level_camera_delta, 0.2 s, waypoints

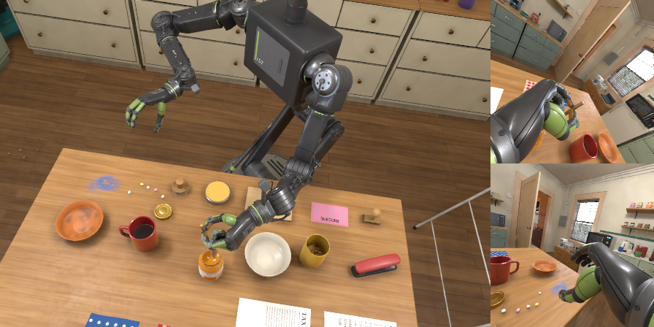R -258 942 834, -28 67 -68, -74 -61 -29, 69, tips 15 5 124, 21 89 125, 4 89 125, -13 89 122, -27 87 110. L -47 891 440, -96 25 11, 11 0 99, 0, tips 18 -37 106, 19 -54 108, 6 -45 65, -10 -42 58, -22 -41 52. Camera 1126, 6 80 60, 100 -7 0

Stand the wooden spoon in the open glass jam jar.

R501500500500500500499t500499500i500500500m500500500r500500500l499503500 L503532500500500499500t500498499i501504498m500500500r500500500l501502502
